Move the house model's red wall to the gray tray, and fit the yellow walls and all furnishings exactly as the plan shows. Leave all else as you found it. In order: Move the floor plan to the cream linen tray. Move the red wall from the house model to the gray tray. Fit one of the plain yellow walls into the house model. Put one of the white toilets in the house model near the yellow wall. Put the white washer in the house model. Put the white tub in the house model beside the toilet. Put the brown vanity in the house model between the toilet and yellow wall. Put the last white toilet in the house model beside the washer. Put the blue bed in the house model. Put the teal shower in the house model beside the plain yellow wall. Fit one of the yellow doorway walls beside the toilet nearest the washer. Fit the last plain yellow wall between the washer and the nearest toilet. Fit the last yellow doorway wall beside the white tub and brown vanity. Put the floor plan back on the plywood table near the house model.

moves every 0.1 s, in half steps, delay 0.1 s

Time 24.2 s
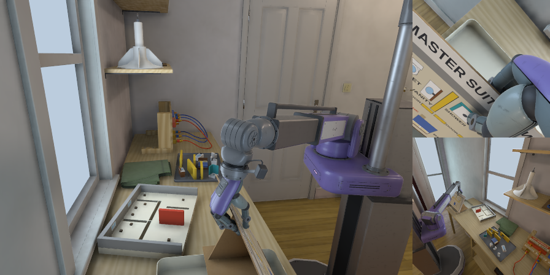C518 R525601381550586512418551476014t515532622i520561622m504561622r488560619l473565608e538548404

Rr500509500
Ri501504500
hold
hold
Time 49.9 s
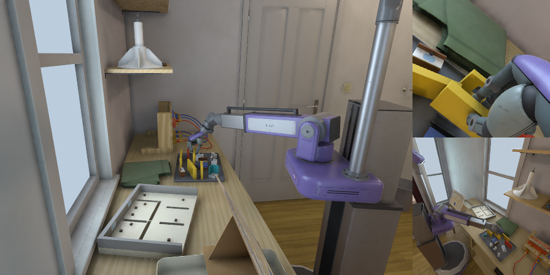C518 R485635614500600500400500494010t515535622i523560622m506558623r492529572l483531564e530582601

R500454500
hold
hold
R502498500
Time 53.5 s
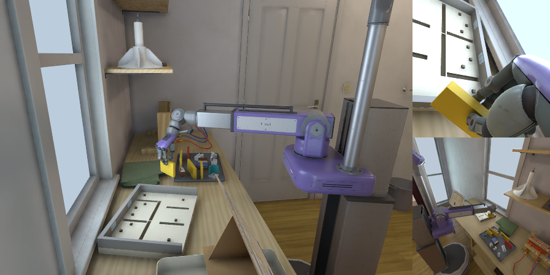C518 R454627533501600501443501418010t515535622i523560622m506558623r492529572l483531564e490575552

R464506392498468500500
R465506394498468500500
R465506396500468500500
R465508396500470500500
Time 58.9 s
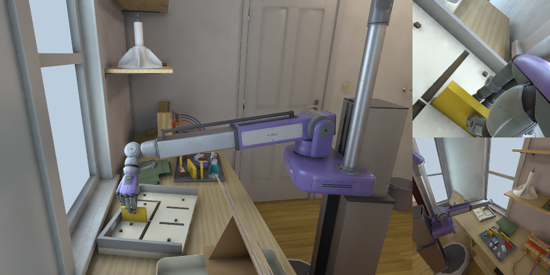C518 R432649470502600499496499400016t515532622i523563623m506561623r492530572l483531564e453595502

Rt500493500i500507500m500509500r500501503l500500504
Rl500501505
Rr500501503l500501505
Rr499501503l500501502
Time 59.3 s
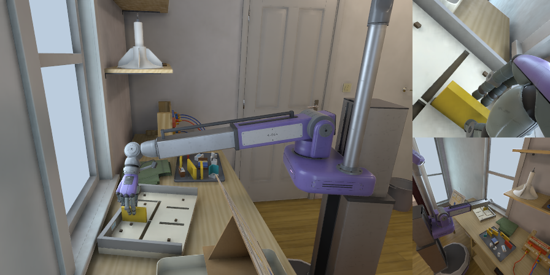C518 R432649470502600499496499400029t515526622i523569623m506569623r492531576l482531569e453595502

Ri501500500l500501502
Rl500501502
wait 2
R502482502
R502466502
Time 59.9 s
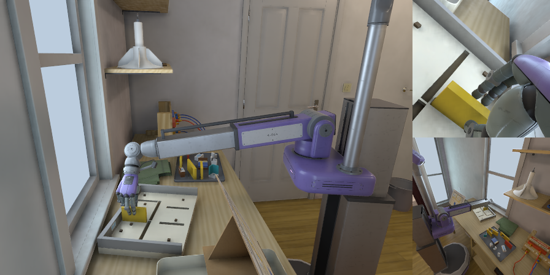C518 R432648470502600499496499400029t515525622i524569623m506569623r491531578l482532570e453594502

R502454502
R502456502
R502470502
hold
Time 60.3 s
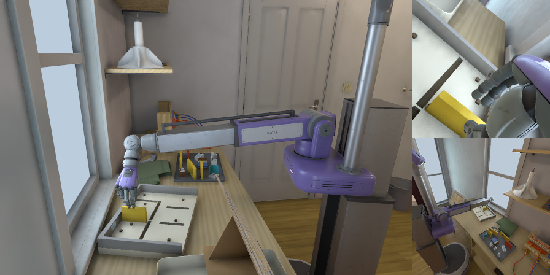C518 R432640470502600499496499400029t515525622i524569623m506569623r491531578l482532570e453587502

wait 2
Rt500499500i499502500m500499499
Rt500492502i498511501m499494497
Rt500479502i497523499m499479485
Rt501470501i495529497m499473474
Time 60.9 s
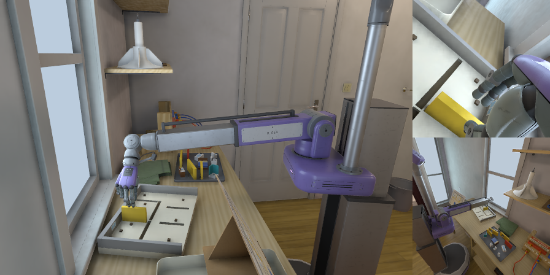C518 R432640470502600499496499400034t514522623i523575624m506566622r491531578l482532570e453587502

Rt501475499i494524495m500476472
Rt500482498i494514496m501487481
Rm501494490
Rt500496499m501497493
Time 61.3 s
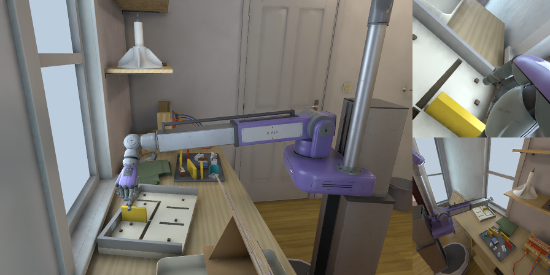C518 R432640470502600499496499400064t515491623i516603619m506538592r491531578l482532570e453587502

hold
R509496519500504498500t500503500i500497501
R522494545499512496500t500507500i500494502
R534494573499520496500t500510500i500491503
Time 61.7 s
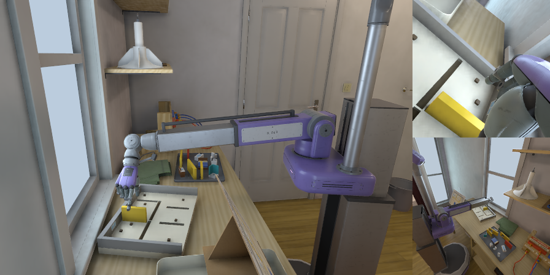C518 R433640473503600499494499400063t515491622i515602619m506536587r491531578l482532570e455587505

R542494596499526496500t500511500i500490503
R548494606499530494500t500510499i500489502
R548494606499532492500t500511500i500489502
R548496606499534492500t500510500i500489501
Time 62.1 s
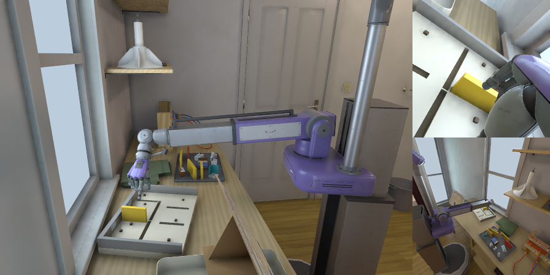C518 R441639492506600497475499403044t515504622i515590622m506536587r491531578l482532570e468587523

R548496608499536492500t500509500i500491501
R548496606497538492500t500506500i500491500
R547496604497538492500t500505500i500495500
R547496604497538492500t500504500i500496500
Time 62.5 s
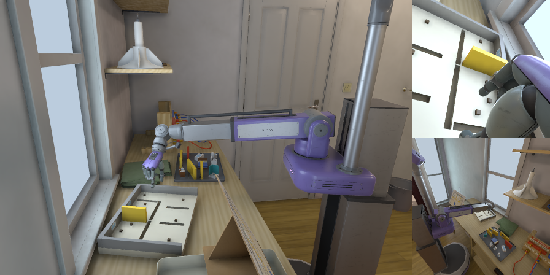C518 R451638513510599492451498413028t515514622i515578623m506536587r491531578l482532570e483587542

R545496600497536492500t500506500i500498500
R545498600497538494500t500497500i500498500
R544500596497538494500t500503499i500491499m500500498r500499498l501500499
R544500596495538495500t500498500i500497500m500501500r500500499l500500501
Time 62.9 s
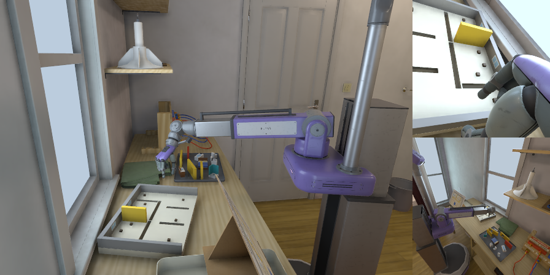C518 R460638534512598486429499430024t515517622i516575623m506536587r491531578l482532570e497587558

R544500594495536495500t500503500m500501500
R544502594495538495500t500503500m500500501
R543502592493538495500t500502500i500499500
R541504593493538495500t500508499i500492499m500499498r500499498l501500499
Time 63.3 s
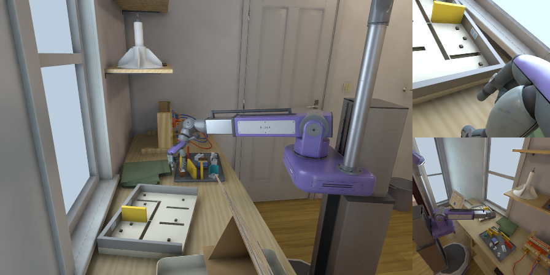C518 R470639556510597477411499455019t515520622i516572623m506537587r491532578l481532570e510588572

R542504595493536495500t500502500i500501500m499500500r500499500l501501500
R544504594493538497500m500500501r501500500
R544504594493538497500m500500501r500500501
R543504592493538497500l500500501
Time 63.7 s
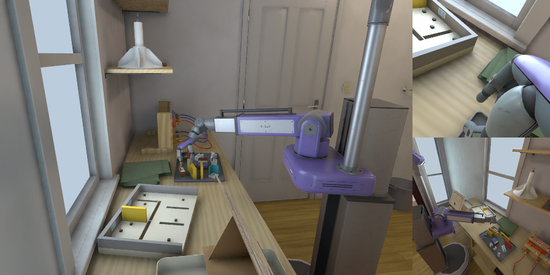C518 R477640572506595470403499477016t515523622i516572623m506536587r492531578l482532570e523590585

R543506592494538499500r500500499
R546506594494538499500r500500499
R546508594494538499500
R546508596494538499500
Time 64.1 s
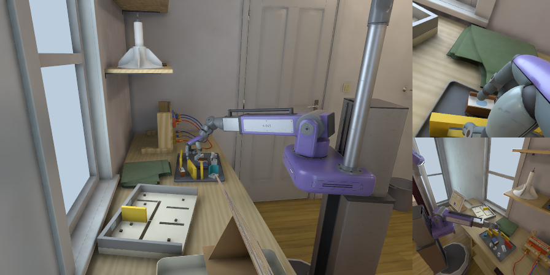C518 R487641594497593464400500508017t515522622i516573623m506536587r491531578l482532570e535592597

R546508596494538501500
R546510598494538501500
R547512602494538501500
R549512601494536503500
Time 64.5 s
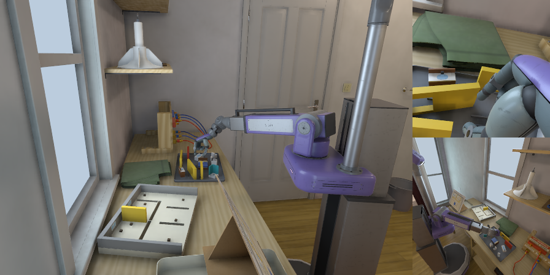C518 R495643612487591461405500531017t515522622i516573623m506536587r491531578l482532570e546594609

R549512603494536503500
R549512603494536503500
R549512603494536503500
R549514601494534503500
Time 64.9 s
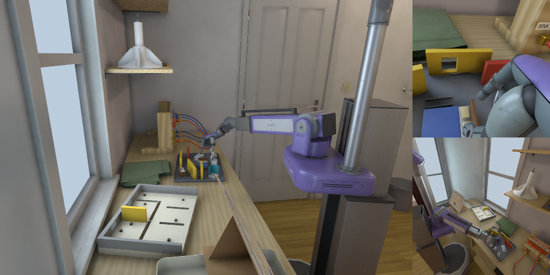C518 R506646636473588462418500557017t515522622i516573623m506536587r491531578l482532570e557598621

R546514596496530503500
R540512587498526502500
R532508570498520502500
R522504545500512502500
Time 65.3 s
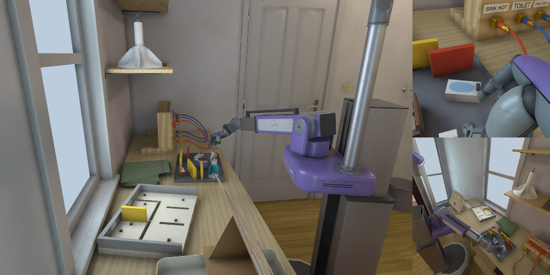C518 R514648653465587465429500571017t515522622i516573623m506536587r491531578l482532570e565601632

R509502521500506500500
hold
hold
hold
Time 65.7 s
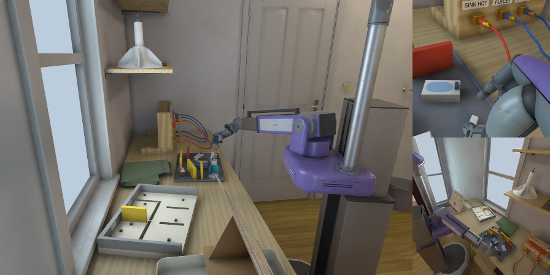C518 R515649657463586466432500573017t515522622i516573623m506536587r491531578l482532570e566601634

hold
hold
R499498496
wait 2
R500500498
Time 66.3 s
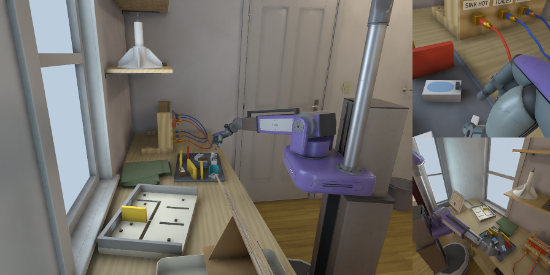C518 R515649657464587466432500573017t515522622i516573623m506536587r491531578l482532570e565601634

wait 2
R500524500
R500550500500502500500
R500556500
R500542500502502502500
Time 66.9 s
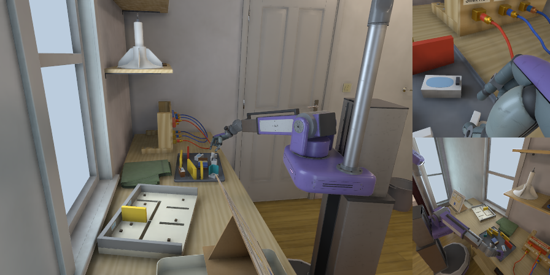C518 R515656657463586466433501574017t515522622i516573623m506536587r491531578l482532570e565608634

R500522500
hold
hold
R502498498
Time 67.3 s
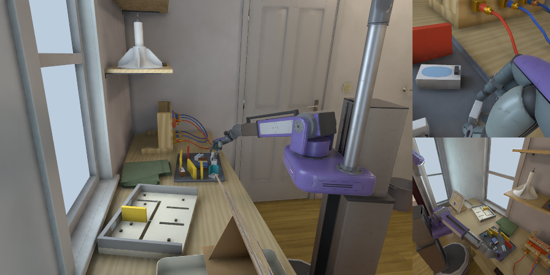C518 R515660657462587467433499574017t515522622i516573623m506536587r491531578l482532570e565611633

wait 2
Rt500502500i499498500
Rt500505500i500495500
Ri500494500
Rt500504500i501493499
Rt500504500i500494499
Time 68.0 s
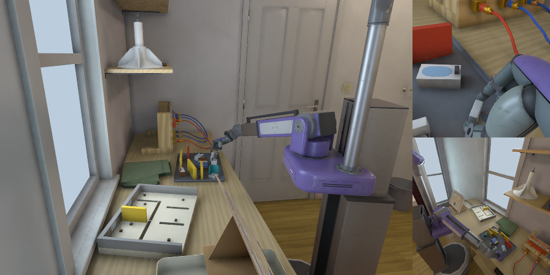C518 R515660657462587467433499574011t515526622i515568623m506536587r491531578l482532570e566611633

Rt500504500
Rt500502499i500501500
Rt500504499i500499500m500499497r500499496l501500498
Ri500497500m500498496l501499496
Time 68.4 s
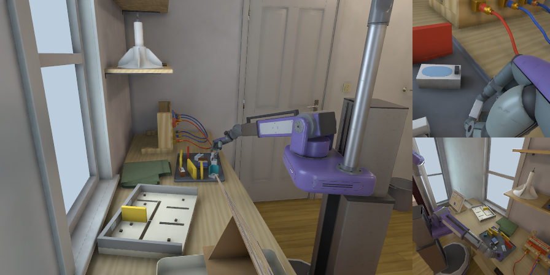C518 R515660657462587467433499574009t515528622i515566623m506536587r491531578l482532570e566611633

Rt500503499m500498496r500499496
Ri501495499m500498496r500499496l501499496
Rt500504499i501494499m500499496r500499496
Rt500505499i501495499l501500498
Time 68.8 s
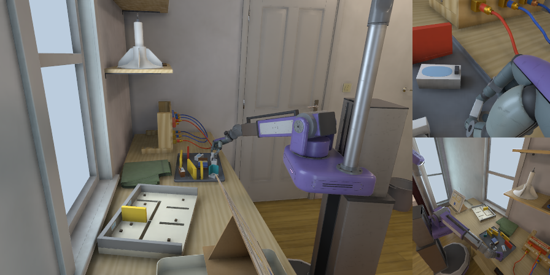C518 R515660657462587467433499574007t515528622i515565623m506534582r492530574l482531565e566611633

Rm500500497r500500497
R500492500
R500478500
R500458498
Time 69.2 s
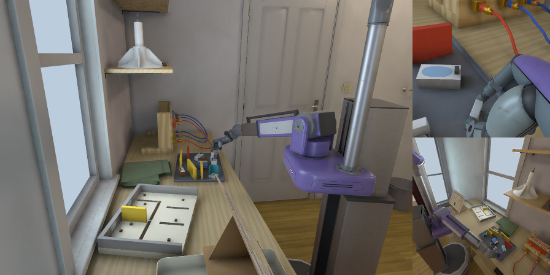C518 R515658657462587467433499574006t515528622i516565622m506534579r492530571l483531564e566610633

R500438498
R500430498
R500434500
R500452500
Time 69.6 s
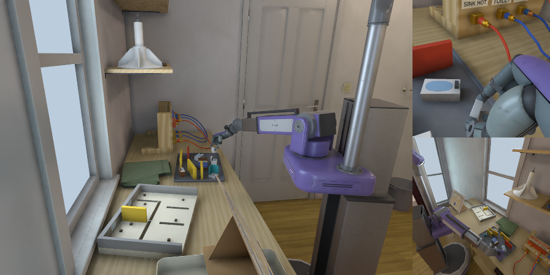C518 R515645657463587467433499574006t515528622i516565622m506534578r492530571l483531564e566599633

R500476500
R500492498
hold
hold
R484496474500502500500
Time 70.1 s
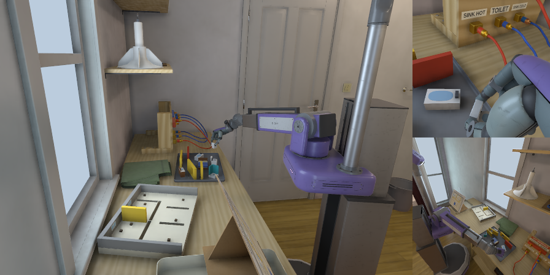C518 R515642657463587467433499574006t515528622i516565622m506534578r492530571l483531564e566596633

R463492449500506500500
R447486425500508500500
R440484417500510500500
R437484411500510500500
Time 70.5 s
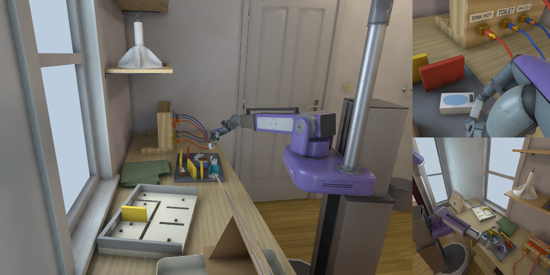C518 R507641646461587469436499577006t515528622i516565622m506534578r492530571l483531564e558594619

R437486411500512500500
R439486411498512500500
R439486411498512500500
R440486408500512502500
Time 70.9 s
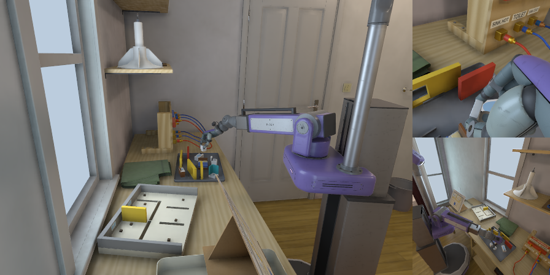C518 R492638625459587472444500583006t515528622i516565622m506534578r492530571l483531564e548591600

R444486406500512502500
R450488403500514500500
R451490401500514500500
R453492400500514500500t502505499
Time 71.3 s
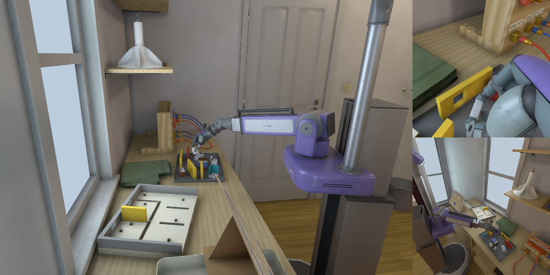C518 R481635606456587477452500588006t515528622i516565622m506534578r492530571l483531564e539589580

R457492400498514502500
R461492397498514502500
R463494397498514500500
R463496397498514500500
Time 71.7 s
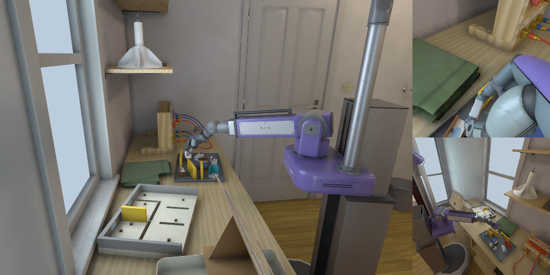C518 R473634584454587481461500592006t516528622i516565622m506534578r492530571l483531564e532588559

R463496399500514500500
R463498397500514500500
R463498397498514500500
R461500399498514500500
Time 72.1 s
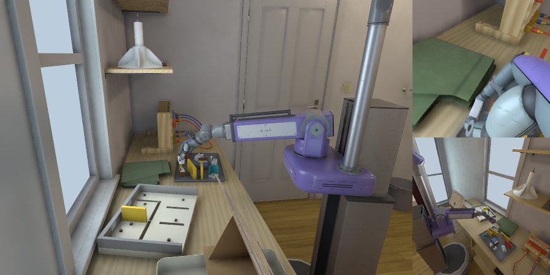C518 R466634566452587486470499595006t516528622i516565622m506534578r492530571l483531564e524588540

R461502399498512500500
R461504399498512500500t499505499
R461504397498512500500
R461504397500512500500
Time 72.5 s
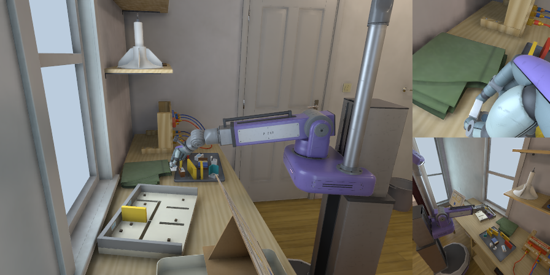C518 R457635545451587490479500598006t516528622i516565622m506534578r492530571l483531564e514589520

R461504399500510500500
R462504405500510500500
R465504408498508500500
R471504424498506500500
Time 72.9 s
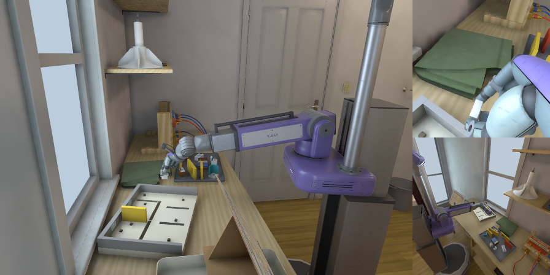C518 R448636522450587495488499599006t515528622i516565622m506534578r492530571l483531564e504590502

R479502443498504500500
R489500469
R496498490
R500498502500500500500
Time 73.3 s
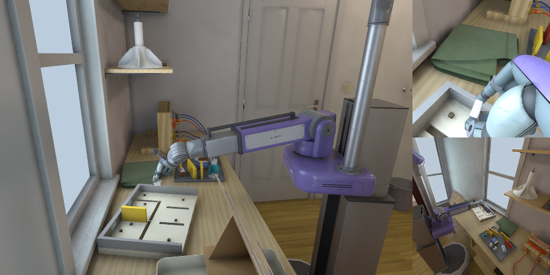C518 R445636514450586495490500599006t515528622i516565622m506534578r492530571l483531564e501591494

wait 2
R502498502
hold
R505498505
hold
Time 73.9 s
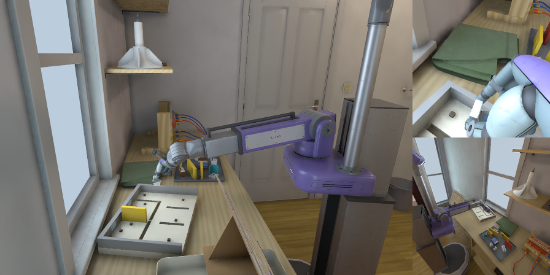C518 R445636514450586495490500599006t515528622i516565622m506534578r492530571l483531564e501591494

hold
hold
B500501500
B500510500
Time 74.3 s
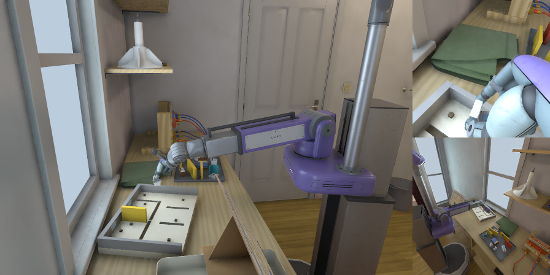C518 R445636514450586495490500599006t515528622i516565622m506534578r492530571l483531564e501591495

Rt501505499i500496500 B500523500
B500532500
B500530500
B500518500
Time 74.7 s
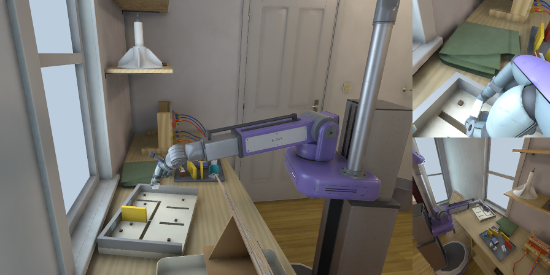C518 R444636502450586495490499599006t515529622i515565623m506534578r492530571l483531564e500591483

hold
hold
hold
hold
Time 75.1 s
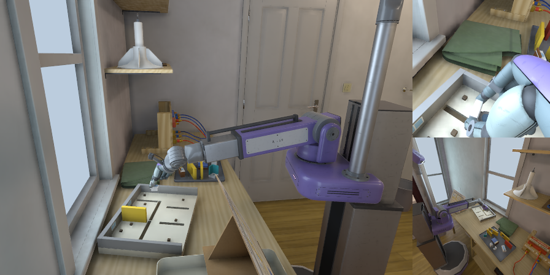C518 R444636502450586495490500599006t515529622i515565623m506534578r492530571l483531564e500591482

hold
hold
hold
R490490477500502500500
R478480451500506500500
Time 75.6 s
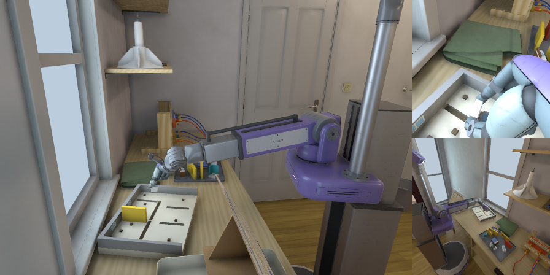C518 R444636500450586495490500600006t515529622i515565623m506534578r492530571l483531564e499590480

R466474429498508498500
R459472420498510498500
R455478412498512498500
R455484408498514498500
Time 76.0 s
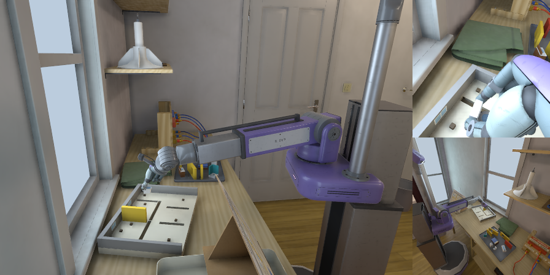C518 R437631486451587498496500600006t515529622i515565623m506534578r492530571l483531564e488586465

R457494408498514498500
R457502410498512500500
R458510416498510500500
R461514423498510498500
